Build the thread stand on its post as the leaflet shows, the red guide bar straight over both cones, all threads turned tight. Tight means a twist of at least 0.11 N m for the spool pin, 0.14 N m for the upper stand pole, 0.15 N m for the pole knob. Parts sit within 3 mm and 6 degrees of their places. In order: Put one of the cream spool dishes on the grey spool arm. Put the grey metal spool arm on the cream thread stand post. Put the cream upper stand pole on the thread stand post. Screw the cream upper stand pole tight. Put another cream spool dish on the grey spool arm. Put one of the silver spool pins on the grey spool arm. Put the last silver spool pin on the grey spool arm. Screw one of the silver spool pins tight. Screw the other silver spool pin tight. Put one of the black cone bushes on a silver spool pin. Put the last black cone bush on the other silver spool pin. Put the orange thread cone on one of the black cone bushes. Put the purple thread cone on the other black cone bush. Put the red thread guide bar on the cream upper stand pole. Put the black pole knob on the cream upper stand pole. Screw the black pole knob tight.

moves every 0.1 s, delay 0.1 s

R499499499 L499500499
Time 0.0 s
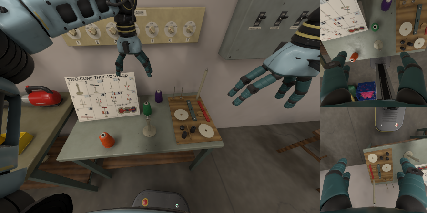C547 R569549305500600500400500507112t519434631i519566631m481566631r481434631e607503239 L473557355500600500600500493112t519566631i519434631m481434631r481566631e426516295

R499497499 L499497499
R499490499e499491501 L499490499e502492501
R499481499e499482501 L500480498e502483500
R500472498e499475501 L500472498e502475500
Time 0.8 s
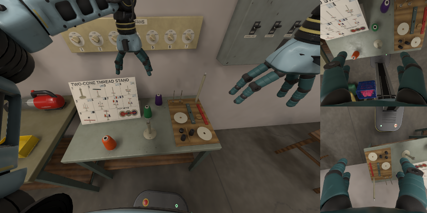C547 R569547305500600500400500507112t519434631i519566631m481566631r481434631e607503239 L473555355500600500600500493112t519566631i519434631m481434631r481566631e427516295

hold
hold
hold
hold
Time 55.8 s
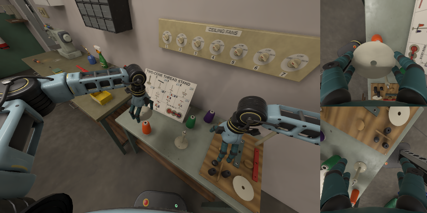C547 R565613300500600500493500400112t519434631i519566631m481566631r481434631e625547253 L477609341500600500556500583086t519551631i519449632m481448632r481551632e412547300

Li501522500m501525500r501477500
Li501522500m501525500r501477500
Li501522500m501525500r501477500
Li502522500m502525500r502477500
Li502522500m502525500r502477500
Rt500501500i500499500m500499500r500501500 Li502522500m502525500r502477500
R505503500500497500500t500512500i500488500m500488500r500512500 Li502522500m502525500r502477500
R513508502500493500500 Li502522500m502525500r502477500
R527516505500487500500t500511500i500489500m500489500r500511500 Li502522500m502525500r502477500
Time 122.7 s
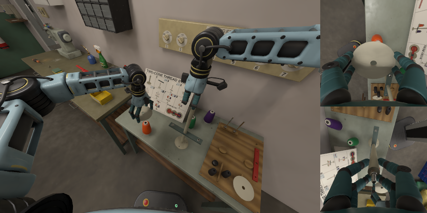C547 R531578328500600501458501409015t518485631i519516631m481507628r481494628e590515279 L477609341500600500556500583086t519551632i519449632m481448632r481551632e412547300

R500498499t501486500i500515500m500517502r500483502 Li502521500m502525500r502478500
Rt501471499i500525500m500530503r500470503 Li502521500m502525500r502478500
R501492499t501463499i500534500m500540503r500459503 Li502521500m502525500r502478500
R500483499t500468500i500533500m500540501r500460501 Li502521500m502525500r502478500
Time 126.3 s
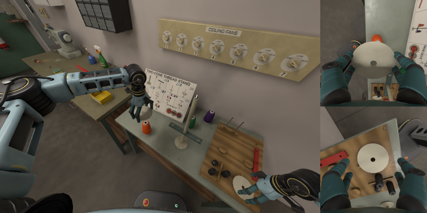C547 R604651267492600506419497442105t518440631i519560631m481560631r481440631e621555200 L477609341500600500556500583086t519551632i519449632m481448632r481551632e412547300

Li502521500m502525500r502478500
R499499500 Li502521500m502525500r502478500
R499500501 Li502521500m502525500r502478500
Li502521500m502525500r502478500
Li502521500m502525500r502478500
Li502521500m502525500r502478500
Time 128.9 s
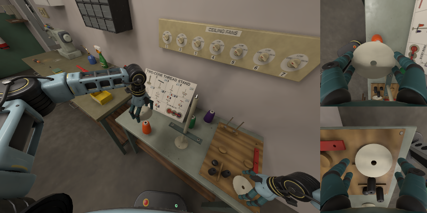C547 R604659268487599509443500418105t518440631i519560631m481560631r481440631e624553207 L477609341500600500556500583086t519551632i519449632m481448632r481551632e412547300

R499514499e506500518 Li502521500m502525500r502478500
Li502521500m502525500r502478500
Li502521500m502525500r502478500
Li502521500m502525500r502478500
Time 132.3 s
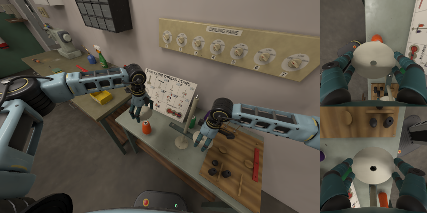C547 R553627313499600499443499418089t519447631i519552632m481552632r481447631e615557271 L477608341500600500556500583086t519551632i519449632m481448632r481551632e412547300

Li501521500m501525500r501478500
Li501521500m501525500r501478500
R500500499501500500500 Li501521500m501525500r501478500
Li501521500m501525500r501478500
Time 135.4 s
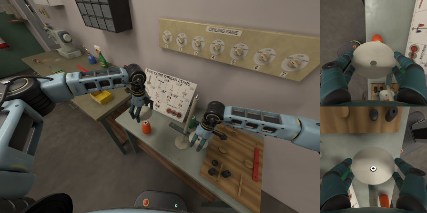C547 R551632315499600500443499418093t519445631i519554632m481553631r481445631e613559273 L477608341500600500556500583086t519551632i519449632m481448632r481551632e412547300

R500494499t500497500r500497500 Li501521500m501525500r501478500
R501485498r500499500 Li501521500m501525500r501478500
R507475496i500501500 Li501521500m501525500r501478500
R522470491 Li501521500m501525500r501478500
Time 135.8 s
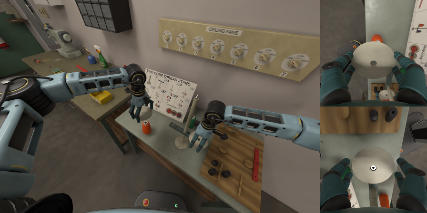C547 R551631315499600500443499418103t519440631i519559631m481559631r481440631e614559273 L477608341500600500556500583086t519551632i519449632m481448632r481551632e412547300

R537469486 Li501521500m501525500r501478500
R547470481 Li501521500m501525500r501478500
R549473480 Li501521500m501525500r501478500
R541479483 Li501521500m501525500r501478500
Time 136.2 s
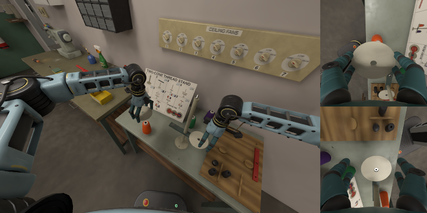C547 R561620311499600500443500418103t519440631i519560631m481560631r481440631e621555263 L477608341500600500556500583086t519551632i519449632m481448632r481551632e412547300

R529485488 Li501521500m501525500r501478500
R516492493 Li501521500m501525500r501478500
R506496497 Li501521500m501525500r501478500
Li501521500m501525500r501478500
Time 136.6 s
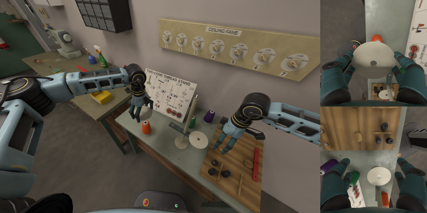C547 R572615307499600500443500418103t519440631i519560631m481560631r481440631e625553251 L477608341500600500556500583086t519551632i519449632m481448632r481551632e412547300

Li501521500m501525500r501478500
Li501521500m501525500r501478500
Li501521500m501525500r501478500
L506502498i501521500m501525500r501478500
L514505498i501521500m501525500r501478500
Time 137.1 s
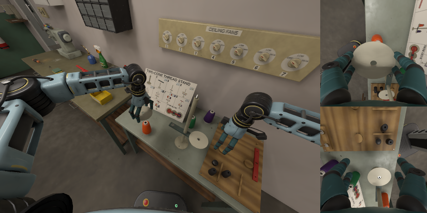C547 R573614307499600500443499418103t519440631i519560631m481560631r481440631e626553251 L477608341500600500556500583086t519551632i519449632m481448632r481551632e412547300

L528512497i501521500m501525500r501478500
L541517496i501521500m501525500r501478500
L550520495i501521500m501525500r501478500
L555522494i501521500m501525500r501478500
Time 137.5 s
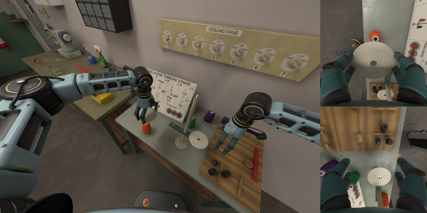C547 R573614307499600500443500418103t519440631i519560631m481560631r481440631e626553251 L485612340500600500556500583086t519551632i519449632m481448632r481551632e419548303

L556522494i501521500m501525500r501478500
L555523493i501521500m501525500r501478500
L553523494500500499500i501521500m501525500r501478500
L548523494i501521500m501525500r501478500
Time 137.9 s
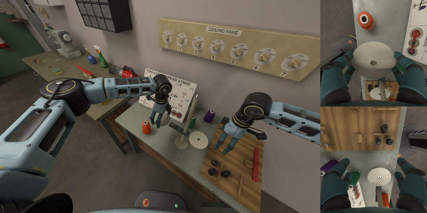C547 R573614307499600500443499418103t519440631i519560631m481560631r481440631e625553251 L504620339499600499556501583086t519551632i519449632m481448632r481551632e435553307

L536524496i501521500m501525500r501478500
L521526497i501521500m501525500r501478500
L508520498i501521500m501525500r501478500
Li501521500m501525500r501478500
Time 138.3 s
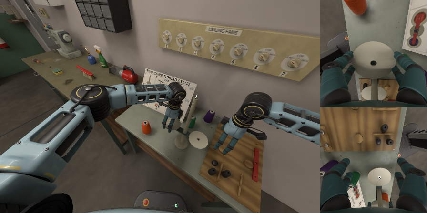C547 R573614307499600500443499418103t519440631i519560631m481560631r481440631e625553251 L517628338500600498556502583086t519551632i519449632m481448632r481551632e449558307

L499503499i501521500m501525500r501478500
Li501521500m501525500r501478500
Li501521500m501525500r501478500
Li501521500m501525500r501478500
L499500500i501521500m501525500r501478500
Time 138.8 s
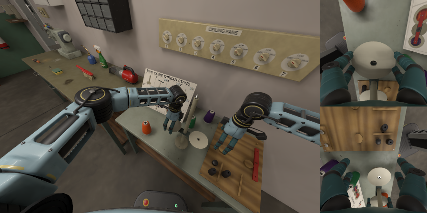C547 R573614307499600500443499418103t519440631i519560631m481560631r481440631e625553251 L518631338500600499556501583086t519551632i519449632m481448632r481551632e450559306

L499502501i501521500m501525500r501478500
L500504502i501521500m501525500r501478500
L500505501i501521500m501525500r501478500
L499504500i501521500m501525500r501478500
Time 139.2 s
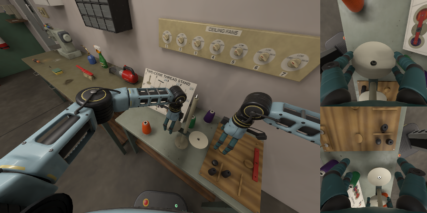C547 R573614307499600500443499418103t519440631i519560631m481560631r481440631e625553251 L518632338500600499556501583086t519551632i519449632m481448632r481551632e450560306

L499502500i501521500m501525500r501478500
Li501521500m501525500r501478500
Li501521500m501525500r501478500
Li501521501m501525501r501478501
Li501521501m501525501r501478501
Lt499487501i501518501m501522501r501482501
L499501499t500495501i500508501m500509501r500492501
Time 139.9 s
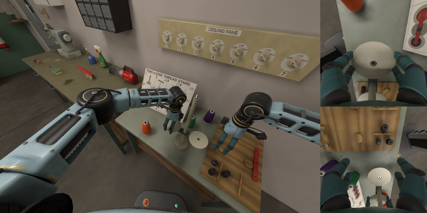C547 R573614307499600500443499418103t519440631i519560631m481560631r481440631e625553251 L518633339500600499556500583087t519551632i519448632m481447632r481552632e451561306

Lt500501500i500499500m500499500r500501500
Lt500503500i500497500m500497500r500503500
L499500499t500505500i500496500m500496500r500505500
L499499499t500507500i500494500m500494500r500506500
L499497499
L498489499m500498500
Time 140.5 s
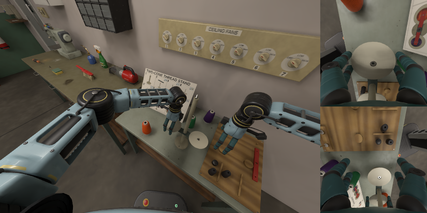C547 R573614307499600500443499418103t519440631i519560631m481560631r481440631e625553251 L518633339500600499556501583099t519558632i519443632m481442632r481557632e451561306

L496478500
L483471506
L467469513
L453470519
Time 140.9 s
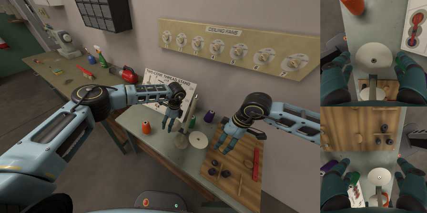C547 R573614307499600500443499418103t519440631i519560631m481560631r481440631e625553251 L516626340500600500556500583103t519560631i519441631m481441632r481559631e448558307

L446471522
L443472524
L443472524
L443472524
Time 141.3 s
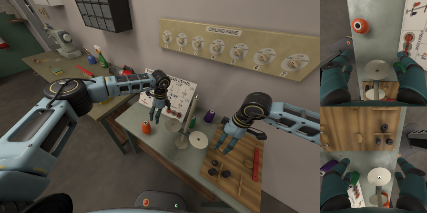C547 R573614307499600500443499418103t519440631i519560631m481560631r481440631e625553251 L498616347501600500556500583103t519560631i519441631m481441632r481559631e435553307

L444472523
L451476520
L461481516
L475489510
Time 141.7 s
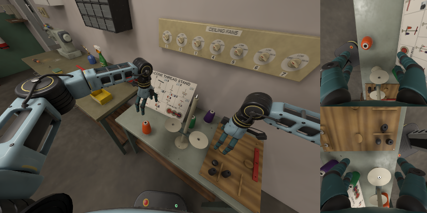C547 R573614307499600500443499418103t519440631i519560631m481560631r481440631e626553251 L480607355501600499556500583103t519560631i519441631m481441632r481559631e423549305

L488494504
L496498500
hold
hold
R506500507500494500500t500509500i500491500m500491500r500510500
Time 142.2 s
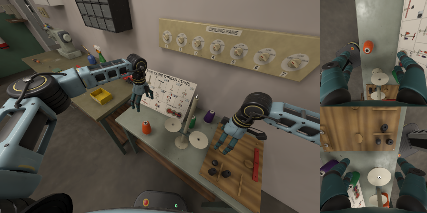C547 R573614307499600500443499418103t519440631i519560631m481560631r481440631e625553251 L476605357500600499556500583103t519560631i519441631m481441632r481559631e420548304

R513502516500488500500t500512500i500489500m500489500r500513500
R524504529500479500500t500511500i500489500m500489500r500512500
R532505539501472500500t500511500i500490500m500490500r500512500e495498516
R537506545501467500500t500511500i500489500m500489500r500512500
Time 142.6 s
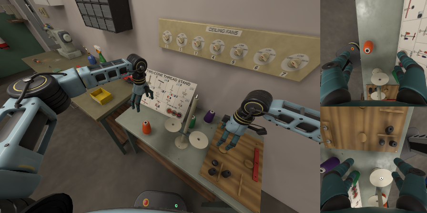C547 R577615312499600499454499411084t519451631i519551632m481551631r481451631e625553252 L476605357500600499556500583103t519560631i519441631m481441632r481559631e421548304

R540506547501466500500t500511500i500489500m500489500r500512500
R541506547501466499500t500511500i500490500m500489500r500512500
R542506548502466499500t500511500i500489500m500489500r500512500
R542506548502465499500t500512500i500489500m500489500r500512500
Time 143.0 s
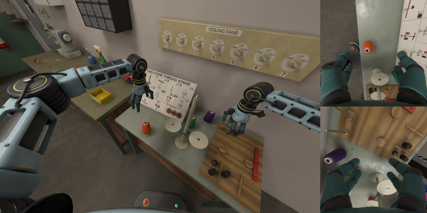C547 R590618328499600498491498400060t519463631i519539632m481539632r481463631e622553259 L476606357500600499556500583103t519560631i519441631m481441632r481559631e420548304

R541507547502466499500t500512500i500488500m500488500r500512500
R537511541502469499500t500512500i500487500m500488500r500512500
R531514534502475499500t500506500i500488500m500488500r500505500
R519511521502484499500t500505500i500493500m500494500r500505500
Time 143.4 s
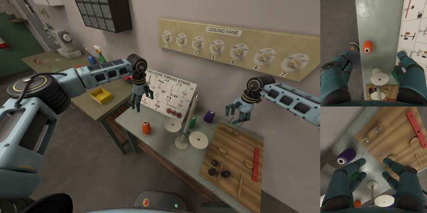C547 R604620344499600498530499405033t519477631i519527632m481526632r481476631e616555269 L476606357500600499556500583103t519560631i519441631m481441632r481559631e420548303

R509506509t500503499i500497499m500497499r500503499
Rt500506498i500493497m500493497r500509498
Rt500501500i500498500m500498500r500502500
R499499499t500499500i500499500m500499500
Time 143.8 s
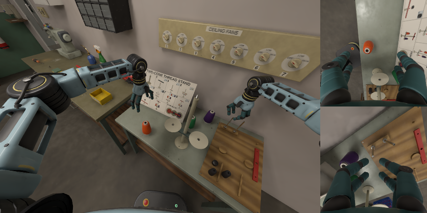C547 R609623350500600499543499410020t519483631i519519631m481519631r481482631e613556274 L476606357500600499556500583103t519560631i519441631m481441632r481559631e420548303

hold
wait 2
R498498500
hold
hold
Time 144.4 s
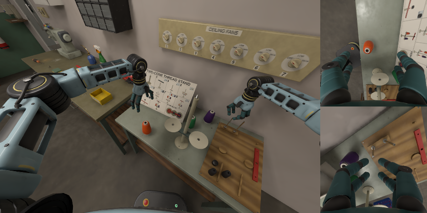C547 R609623350500600500543500410020t519482631i519518631m481518631r481483631e613556274 L476606357500600499556500583103t519560631i519441631m481441632r481559631e420548303

R499499499
hold
hold
R499507499
R500516499
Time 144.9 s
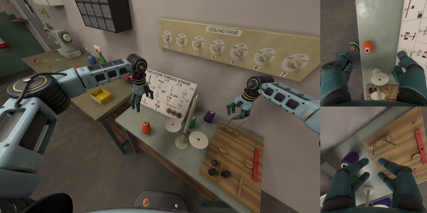C547 R609623350500600500543500410020t519482631i519518631m481518631r481483631e613556274 L476606357500600499556500583103t519560631i519441631m481441632r481559631e420548303

R500528500
R500534500
R500533499
R499527499
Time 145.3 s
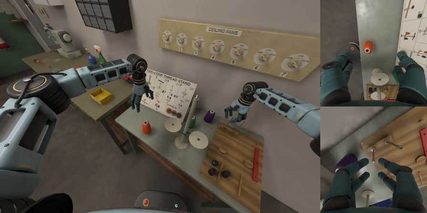C547 R609631350500600499543499410020t519482631i519518631m481518631r481483631e611560275 L476606357500600499556500583103t519560631i519441631m481441632r481559631e420548303

R499516499
hold
R499501499
hold
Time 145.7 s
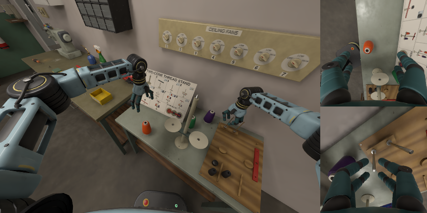C547 R609639350500600500543500410020t519482631i519518631m481518631r481483631e610563276 L476606357500600499556500583103t519560631i519441631m481441632r481559631e420548303

hold
hold
R499499498
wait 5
Rt500504500i500495500m500496500r500505500
hold
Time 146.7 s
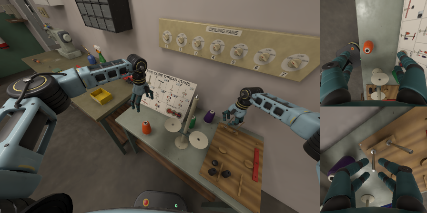C547 R609639350500600500543500410020t519482631i519518631m481518631r481483631e610563276 L476606357500600499556500583103t519560631i519441631m481441632r481559631e420548303

Rt500504500m500495500r500505500
Rt500504500i500495500m500495500r500505500
Rt500504500i500495500m500496500r500505500
Rt500504500m500496500r500505500
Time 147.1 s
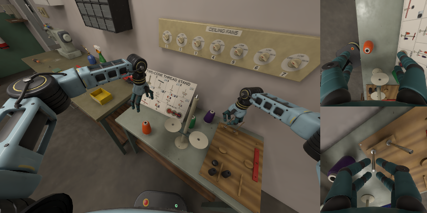C547 R609639350500600500543500410009t519487631i519512631m481513631r481488631e610563276 L476606357500600499556500583103t519560631i519441631m481441632r481559631e420548303

Rt500504500i500495500m500495500r500505500
Rt500504500i500495500r500505500
Rt500499500i500500499m500495500
Rt500501500i500498499m500497500r500501500
Rt500504498i500493497m500495498r500505497
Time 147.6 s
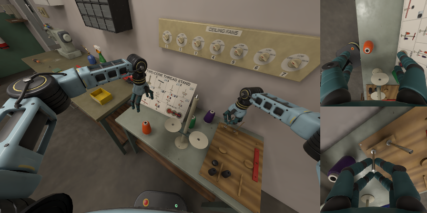C547 R609639350500600500543500410004t519490631i519510632m481508631r481494631e610563276 L476606357500600499556500583103t519560631i519441631m481441632r481559631e420548303

Rt500508497i500488495m500491495r500510495
Rt500509496i500485494m500488494r500513493
Rt500509496i500486494
R499494498i500487494
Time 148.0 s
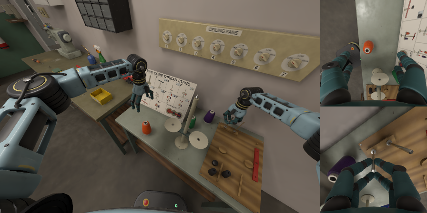C547 R609639350500600500543500410001t519491631i519508631m481506630r481495630e610563276 L476606357500600499556500583103t519560631i519441631m481441632r481559631e420548303

R499486499500499500500
R490478500500496500500
R477474502500491500500
R461473503500485500500e496487507
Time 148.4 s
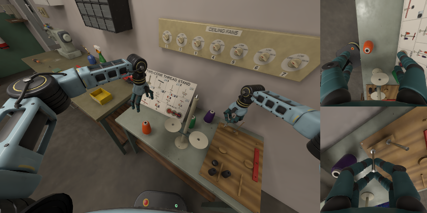C547 R608634350500600500546500411001t519491631i519508631m481506631r481495630e610561275 L476606357500600499556501583103t519560631i519441631m481441632r481559631e420548303

R448473506500480500500
R441474507500476500500
R438474508500475500500
R438474507500475501500
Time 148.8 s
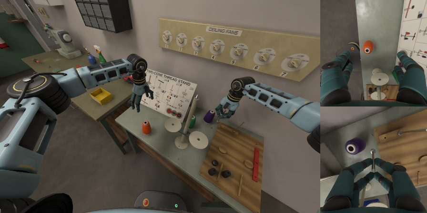C547 R591626353501600500565500424001t519491631i519508631m481506631r481495630e609557278 L476606357500600499556501583103t519560631i519441631m481441632r481559631e420548303

R438473507500475501500
R439473507500475501500
R439473508500475500500
R439474509500475500500
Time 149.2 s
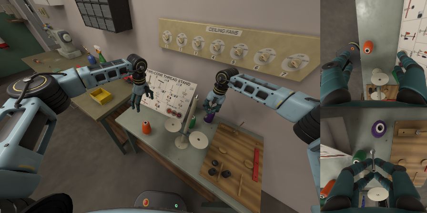C547 R570617355500600500585500447001t519491631i519508631m481506631r481495630e602554284 L476606357500600499556501583103t519560631i519441631m481441632r481559631e420548303

R439474509500475500500
R440474507500475501500
R441475505500475501500
R445477499500475501500
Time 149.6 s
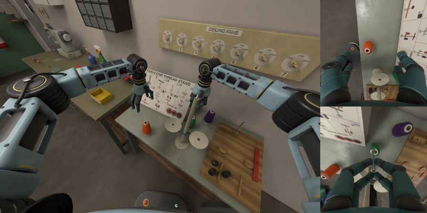C547 R549608358500600500597500474001t519491631i519508631m481506631r481495630e591551291 L476606357500600499556500583103t519560631i519441631m481441632r481559631e421548303

R449480490500475500500
R454485476500476500500
R459490463501476501500
R464494453500476501500
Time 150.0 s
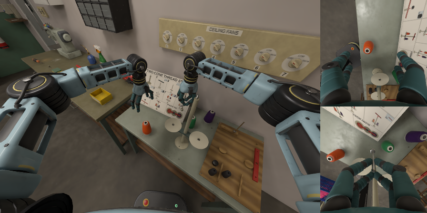C547 R532602354501600500600499503001t519491631i519508631m481506631r481495630e582548295 L476606357500600499556500583103t519560631i519441631m481441632r481559631e421548303

R468497446500475501500e510495496
R474504450499479500500
R482514462499485500500
R490518478499492500500
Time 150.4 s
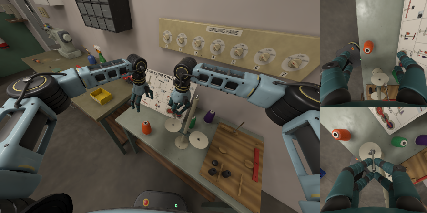C547 R521602338501600501595499530001t519491631i519508631m481506631r481495630e585547294 L476605357500600499556500583103t519560631i519441631m481441632r481559631e421548303

R496513490499496501500
hold
hold
hold
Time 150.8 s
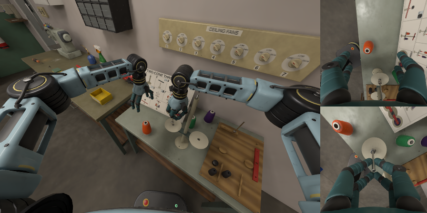C547 R520606334500600500593500536001t519491631i519508631m481506631r481495630e585548294 L476606357500600499556500583103t519560631i519441631m481441632r481559631e421548303

hold
hold
R501500498
R502500498
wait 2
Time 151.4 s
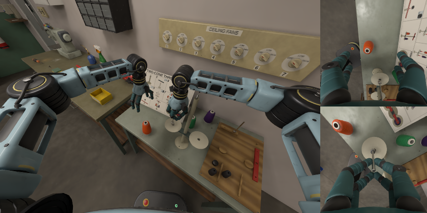C547 R520606334500600500593500535001t519491631i519508631m481506631r481495630e586549294 L476606357500600499556500583103t519560631i519441631m481441632r481559631e421548303

hold
R501500499501500498500
R501501498501500497500
R501501498
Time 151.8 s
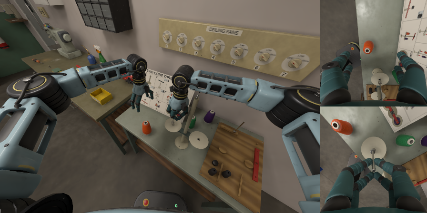C547 R520606334501600500593499535001t519491631i519508631m481506631r481495630e586549294 L476606357500600499556500583103t519560631i519441631m481441632r481559631e421548303

hold
hold
hold
R501501499
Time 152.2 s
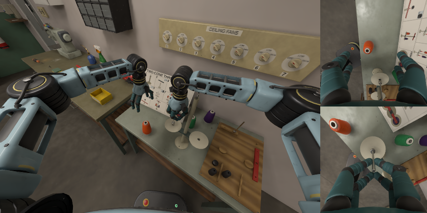C547 R521607333502600501593497535001t519491631i519508631m481506631r481495630e585548294 L476606357500600499556500583103t519560631i519441631m481441632r481559631e421548303

R501502499
R501503499
hold
R500502499
